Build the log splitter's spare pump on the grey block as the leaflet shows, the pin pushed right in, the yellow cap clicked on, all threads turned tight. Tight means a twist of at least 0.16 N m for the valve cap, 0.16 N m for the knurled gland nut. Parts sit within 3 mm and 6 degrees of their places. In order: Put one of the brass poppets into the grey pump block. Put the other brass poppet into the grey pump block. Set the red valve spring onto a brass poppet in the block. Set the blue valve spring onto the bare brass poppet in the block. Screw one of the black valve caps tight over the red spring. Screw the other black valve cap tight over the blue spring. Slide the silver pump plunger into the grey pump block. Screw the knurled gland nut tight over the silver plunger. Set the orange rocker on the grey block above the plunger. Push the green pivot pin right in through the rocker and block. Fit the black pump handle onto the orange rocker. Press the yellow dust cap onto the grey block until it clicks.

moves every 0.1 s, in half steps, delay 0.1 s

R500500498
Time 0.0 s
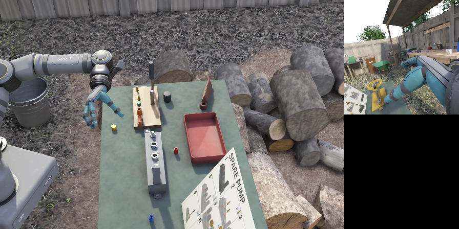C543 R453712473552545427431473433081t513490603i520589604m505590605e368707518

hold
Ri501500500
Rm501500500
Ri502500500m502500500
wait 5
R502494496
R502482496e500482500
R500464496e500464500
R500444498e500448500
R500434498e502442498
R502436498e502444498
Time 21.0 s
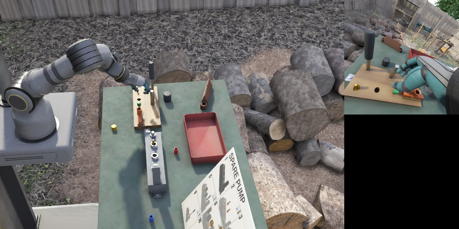C543 R467774582507595529597500477024t513521605i521557605m506558605e437681507

R470538624450488512500
R473544593462492508500
R482544560476494506500
R491532527
hold
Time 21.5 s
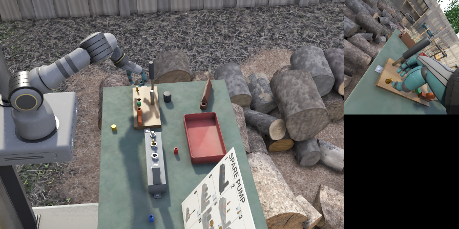C543 R462782602500600501598500482024t513521605i521557605m506558605e440694535

hold
R500500500501500498500
hold
hold
hold
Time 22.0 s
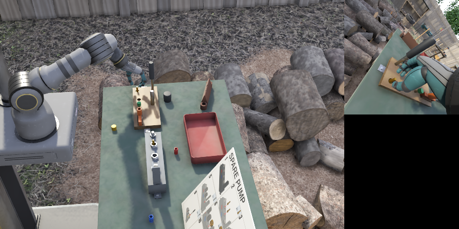C543 R462784603500600500598500483024t513521605i521557605m506558605e440696537

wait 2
R503510499t500506500i499496500m500496500
R503520497
R503528497i500496500m500496500
R503526497t500505500i500496500m500495500
R501518498t500505500i500496500
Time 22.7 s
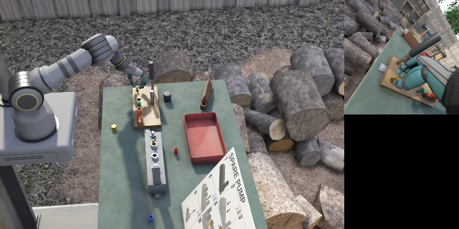C543 R462787603500600500598500483014t513527605i520553605m506554605e440698538

Rt500505500i500496500m500495500
Rt500505500i500496500m500495500
Rt500505500i500496500m500495500
Rt500501500i500496500m500497500
Ri500495500m500500499
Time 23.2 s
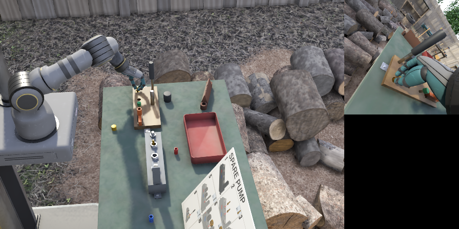C543 R462789603500600501598500483003t513532605i520547605m506547606e440699539

Ri500495500m499501499
Rt500507498i499499499m499497499
Ri499501499
Rm500496499
Ri500500499
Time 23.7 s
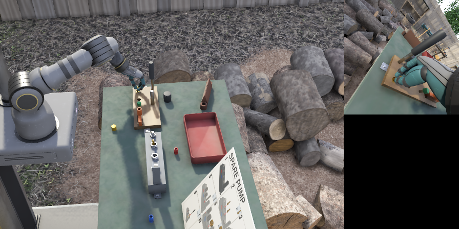C543 R462789603500600501598500483000t513533605i520545605m505547606e440699539

hold
R501494498
R501482498
R501472498
R501464498
R503458486
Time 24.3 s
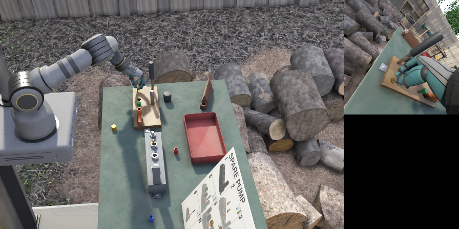C543 R462787603500600501598500483000t513534605i520545604m505547606e440698538

R507452466500502500500
R515448437500506500500e502456442
R520448409499512502500e499448422
R524452387499516502500e495446412
R526456377499520502500e485442408
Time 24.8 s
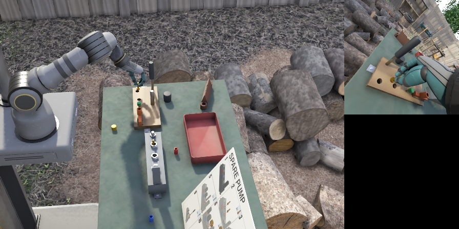C543 R464777595500600501598500480000t513534605i520545604m505547606e440690530

R526460372500520500500e476444409
R528464371500520500500e468446409
R527466369500520500500e460450413
R527470369500520500500e454452417
R527472369500522500500e449456423
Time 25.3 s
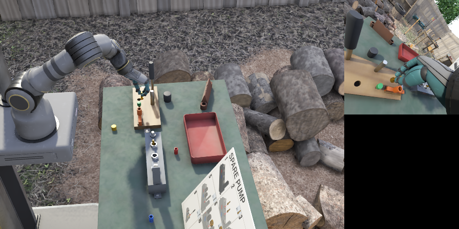C543 R470769569500600501594500467000t513534605i520545604m505547606e435678510

R527474369499522502500e444460430
R529478369499520502500e442464436
R529480369499520502500e441468442
R528484367498520499500e443474449
R528488367498520499500
